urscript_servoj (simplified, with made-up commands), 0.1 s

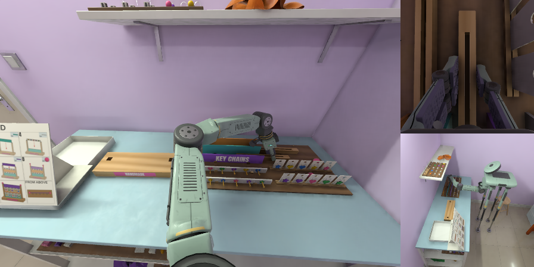R joints -16 98 96 79 66 61 -148, 775 -356 38, 0 -47 -88, -100 1 0, 24. Torso joints 610. Base. Head 3 36. Camera 243 4 556, 81 4 -59, 5 -100 0
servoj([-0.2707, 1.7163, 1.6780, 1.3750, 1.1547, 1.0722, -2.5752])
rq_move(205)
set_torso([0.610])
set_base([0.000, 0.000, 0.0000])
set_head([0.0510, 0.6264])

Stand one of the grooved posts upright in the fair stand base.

servoj([-0.2720, 1.7358, 1.6637, 1.3736, 1.1411, 1.0899, -2.5785])
rq_move(229)
set_base([0.000, 0.000, 0.0001])
